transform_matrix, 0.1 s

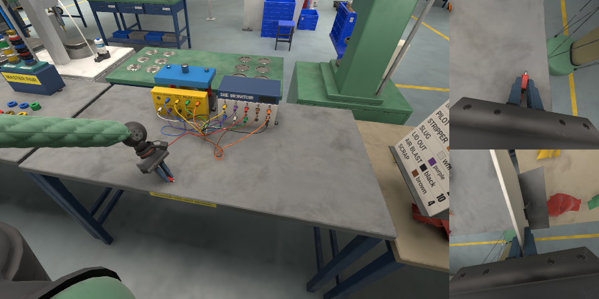R 775 -477 380, -3 20 -98, 13 -97 -20, 4. L 539 402 16, -6 -50 -87, -99 12 0, 12. Base. Head 19 45. Camera 139 27 669, 67 24 -71, 33 -94 0
right matrix: 0.991 0.129 -0.028 0.775 0.132 -0.971 0.202 -0.477 -0.001 -0.204 -0.979 0.380; gripper: 0.004
left matrix: -0.100 -0.993 -0.062 0.539 -0.860 0.118 -0.497 0.402 0.501 0.003 -0.865 0.016; gripper: 0.012
base: 0.000 0.000 0.000
head: 0.340 0.777

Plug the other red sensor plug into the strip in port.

right matrix: 0.991 0.129 -0.029 0.775 0.132 -0.969 0.209 -0.477 -0.001 -0.211 -0.978 0.382; gripper: 0.000
left matrix: -0.044 -0.998 -0.038 0.546 -0.872 0.057 -0.486 0.406 0.487 0.012 -0.873 0.030; gripper: 0.000
